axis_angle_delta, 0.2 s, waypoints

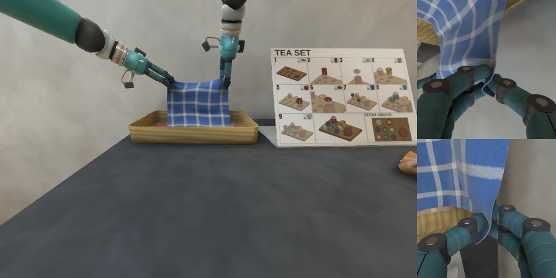R 747 -62 966, 43 1 -90, 90 0 43, 0, tips 0 -7 146, 12 4 147, -12 3 147. L 744 144 966, 52 -70 -49, 80 59 0, 0, tips 0 9 147, 12 -4 147, -12 -4 148. Base. Head 0 23. Camera 192 0 975, 92 0 -39, 0 -100 0

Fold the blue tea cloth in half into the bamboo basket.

right position: 0.5 0.0 -0.6; rotation: -0.04 -1.00 0.01 1.0; thumb: 0.0 1.3 -0.6; index: 0.0 -1.0 -0.4; middle: 0.0 -1.1 -0.5
left position: 0.6 -0.1 -0.5; rotation: 0.40 0.09 0.91 1.0; thumb: 0.0 -1.4 -0.7; index: 0.0 1.0 -0.5; middle: 0.0 1.1 -0.5
base: 0.0 0.0 0.0
head: 0.0 0.1
